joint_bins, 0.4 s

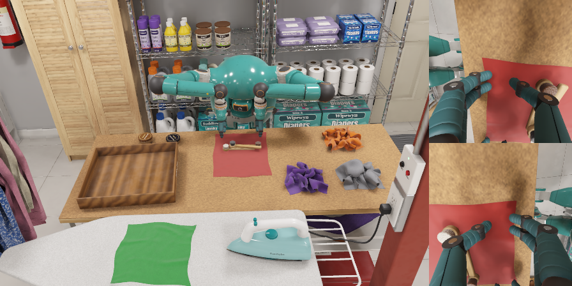R joints 133 68 -83 130 108 -84 -90, 381 -116 32, 0 -1 -100, -100 2 0, 30, tips 0 -24 146, 12 23 146, -12 23 146. L joints 122 59 -69 126 -76 92 98, 380 77 31, 0 0 -100, 100 3 0, 29, tips 0 24 146, 12 -22 147, -12 -23 146. Torso joints 334. Base. Camera 1967 -32 1102, -81 -6 -58, -4 100 -5

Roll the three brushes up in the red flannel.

124 127 126 130 123 131 130 61 128 128 128 128 128 128 128 128 128 125 127 126 129 123 126 129 60 128 128 128 128 128 128 128 128 128 128 128 128 128
